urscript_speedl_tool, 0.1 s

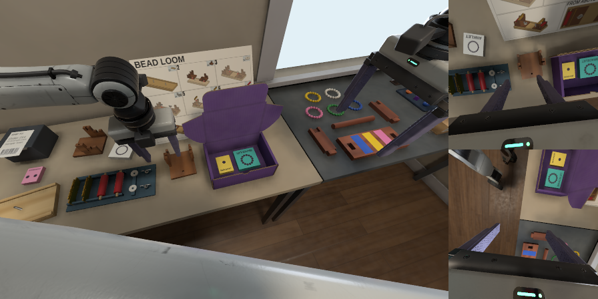R 314 291 271, 0 100 0, -25 0 97, 128. L -179 421 283, -3 99 14, 97 -1 24, 74. Base. Head 8 55. Camera 1354, 0 81 58, 100 0 0

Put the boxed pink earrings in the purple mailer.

speedl(in_tool([0.000, 0.000, 0.000, 0.00, 0.00, 0.00]), a=5) # right
rq_move(0) # right
speedl(in_tool([0.029, -0.235, 0.005, 0.00, -0.06, 0.00]), a=5) # left
rq_move(107) # left
set_base([0.000, 0.000, 0.00])
set_head([0.00, 0.00])
